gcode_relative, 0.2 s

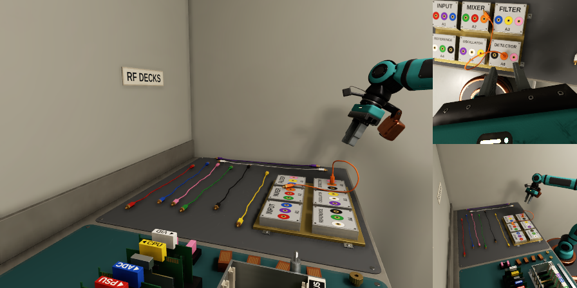R 432 -231 176, 43 18 -89, 35 -94 -2, 32. Base. Camera 520 740 342, 35 -92 -19, -93 -35 -1

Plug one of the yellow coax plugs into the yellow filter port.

G91 G1 X44.2 Y-14.7 Z15.2 A-3.8 B9.0 C6.9 S32.4
